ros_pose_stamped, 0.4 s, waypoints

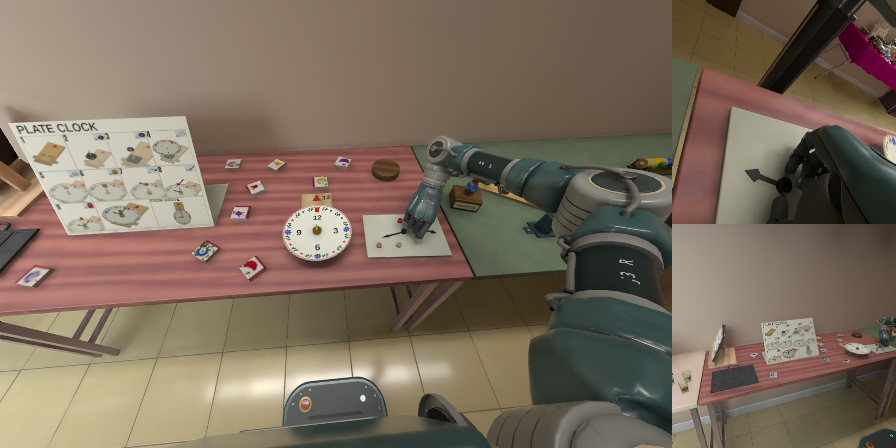R 503 -287 7, 0 1 -100, -86 50 0, 14, tips 17 27 106, 17 67 107, 6 43 74, -10 40 66, -22 39 60. Base. Head -5 52. Camera 129 -10 540, 62 -5 -79, -8 -100 0
pose: {position: {x: 0.5033, y: -0.2872, z: 0.0069}, orientation: {x: -0.499, y: 0.867, z: 0.003, w: 0.004}}
gripper: {position: 0.0137}
thumb: {thumb_x: 0.0172, thumb_y: 0.0267, thumb_z: 0.1063}
index: {index_x: 0.0173, index_y: 0.0674, index_z: 0.1075}
middle: {middle_x: 0.0063, middle_y: 0.0433, middle_z: 0.0738}
ring: {ring_x: -0.0100, ring_y: 0.0402, ring_z: 0.0661}
little: {little_x: -0.0217, little_y: 0.0391, little_z: 0.0596}
base: {forward: 0.0000, left: 0.0000, turn_left: 0.000}
head: {pan: -0.082, tilt: 0.902}

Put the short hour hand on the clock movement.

pose: {position: {x: 0.5032, y: -0.2873, z: 0.0037}, orientation: {x: -0.499, y: 0.867, z: 0.003, w: 0.004}}
gripper: {position: 0.0139}
thumb: {thumb_x: 0.0172, thumb_y: 0.0288, thumb_z: 0.1062}
index: {index_x: 0.0169, index_y: 0.0659, index_z: 0.1080}
middle: {middle_x: 0.0063, middle_y: 0.0433, middle_z: 0.0740}
ring: {ring_x: -0.0100, ring_y: 0.0405, ring_z: 0.0658}
little: {little_x: -0.0216, little_y: 0.0391, little_z: 0.0596}
